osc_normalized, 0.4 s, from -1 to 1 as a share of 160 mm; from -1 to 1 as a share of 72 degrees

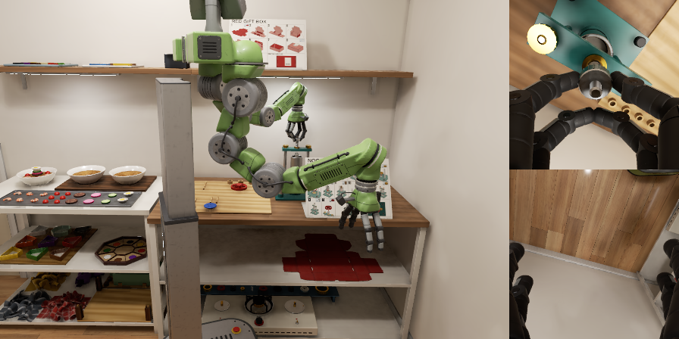R 379 -422 1014, 0 0 -100, 0 100 0, 126, tips 18 -74 147, 18 74 147, -18 74 147, -18 -74 147. L 579 488 1106, -2 0 -100, -98 -22 2, 23, tips 19 20 146, 18 -19 145, -18 -5 140, -18 5 140. Base. Camera -232 -1230 1522, 31 90 -30, 95 -32 1

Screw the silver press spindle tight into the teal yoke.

[0.000, 0.000, 0.000, 0.000, 0.000, 0.000, -1.00, 0.000, 0.000, 0.000, 0.000, 0.000, 0.000, 0.000, 0.000, 0.000, 0.000, 0.000, 0.000, 0.087, -0.032, -0.001, -0.007, -0.002, -0.661, 0.86, -0.005, -0.030, -0.011, 0.000, 0.020, -0.008, 0.000, 0.016, -0.006, 0.000, -0.016, -0.006, 0.000, 0.000, 0.000]
